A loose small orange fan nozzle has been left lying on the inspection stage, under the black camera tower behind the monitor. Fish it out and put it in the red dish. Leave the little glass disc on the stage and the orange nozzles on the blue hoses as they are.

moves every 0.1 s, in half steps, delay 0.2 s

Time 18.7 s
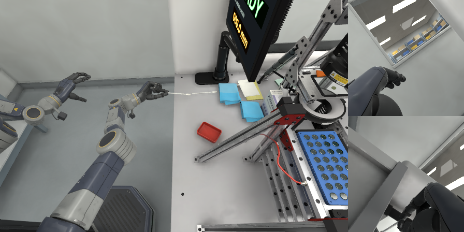C555 R479658393600505495505500600000t515539624i517554626m506543566r490541559l478541553e449618303 L385645393531571563469571436095t515512623i521394624m504394625r487393622l472396602e295584345

R509476489517500506500e522474497
R516464482525500507500e536468494
R517456478529498511500
R519452478532498512500
R519452478534500512500
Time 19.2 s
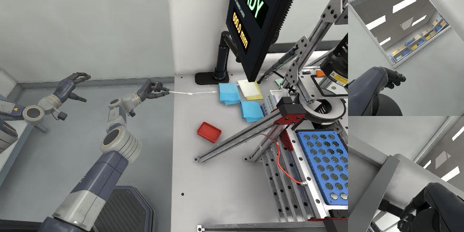C555 R481652390599510496505486599000t515539624i517554626m506543566r490541559l478541553e455614302 L385645393531571563469571436095t515512623i521394624m504394625r487393622l472396602e295584345

R521454475534502512500
R525454471533500510500
R534454464533500510500e549472472
R543456459534500512500e551474468
R551456454534500512500t502507498m500501500r500501500e556478459
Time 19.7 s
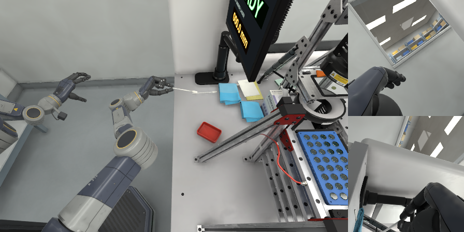C555 R487640384597522503507456590000t515539624i517554626m506543566r490541559l478541553e468606297 L384645393532571563469571436095t515512623i521394624m504394625r487393622l472396602e295584345

R552456449533500510500e553476455
R552456447533500510500
R554456447534500512500
R554458449534500512500
R554458449533500510500e542486445
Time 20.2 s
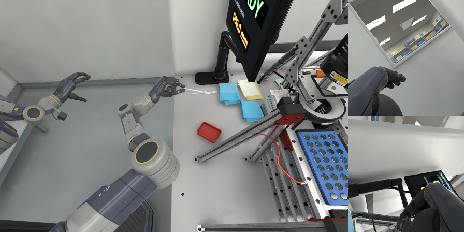C555 R501628371594530513513431571000t516539625i517554626m506544566r490542559l478541553e483599284 L385645393531571563469571436095t515512623i521394624m504394625r487393622l472396602e295584344

R554458449533500510500e536486447
R554458447534500512500e535490441
R552458447534500512500e533490438
R552458447534500512500e529494438
R554458449534500512500e525500441
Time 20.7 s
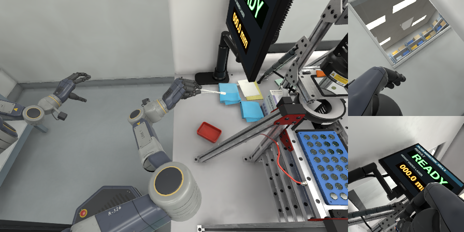C555 R516617358590535524521414546000t516539625i517554626m506544566r490542559l478541553e495595268 L385645393532571563469571436095t515512623i521394624m504394625r487393622l472396602e295584345

R554460449533500510500e521496441
R552460449533500510500
R549462452531500510500
R538472461525500509500
R525480473517500506500
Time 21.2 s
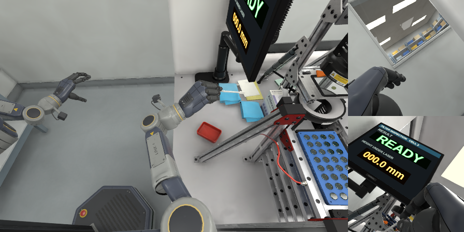C555 R530606345586535536531406516000t516539625i517554626m506544566r490542559l478541553e502594251 L385645393531571563469571436095t515512623i521394624m504394625r487393622l472396602e295584345

R512488486508500501500
hold
R502498498
Re500496500
hold
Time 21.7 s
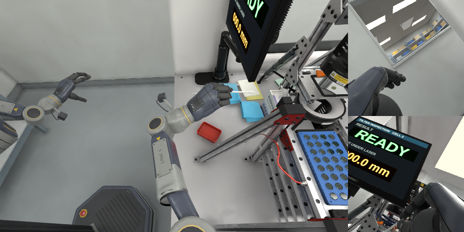C555 R535602340585534540534406507000t516539625i517554626m506544566r490542559l478541553e504595243 L385645393531571563469571436095t515512623i521394624m504394625r487393622l472396602e295584345

hold
hold
hold
R498500498
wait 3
R514502498510500501500
R530506496518500500500
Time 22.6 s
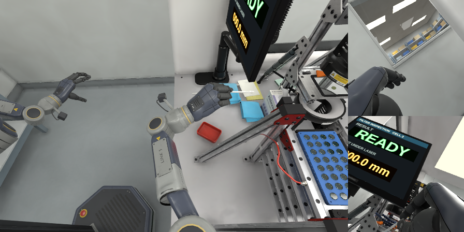C555 R535602341585534540534406507000t516539625i517554626m506544566r490542559l478541553e504595244 L385645393531571563469571436095t515512623i521394624m504394625r487393622l472396602e295584345

R546510497526502499500e501530508
R558512497532504496500e500536514
R566512500534502496500e500540518
R575512503534502494500e495540525
R582508508529502492500e492536533
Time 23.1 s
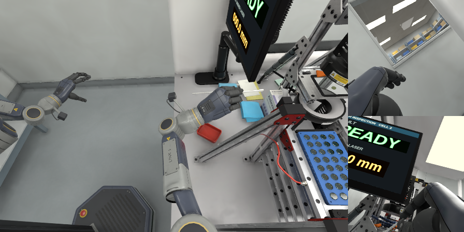C555 R545604341586525544533406488000t516539625i517554626m506544566r490542559l478541553e504601245 L385645393531571563469571436095t515512623i521394624m504394625r487393622l472396602e295584345

R580504515521502493500e487526542
R578496515513502494500e487514544
R573492518503500496500e487508544
R567488518496500497500e484500538
R560480517489500495500
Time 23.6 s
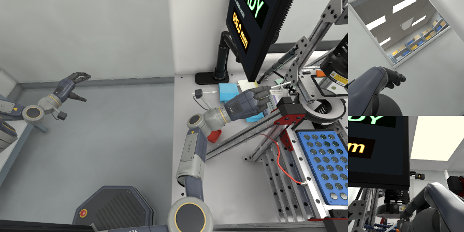C555 R567606344588509547527410467000t516539625i517554626m506544566r490542559l478541553e502609254 L385644393531571563469571436095t515512623i521394624m504394625r487393622l472396602e295584345

R548484514485500496500
R536488512484500498500
R525486511482502498500
R522488512482502498500
R519488510482500498500
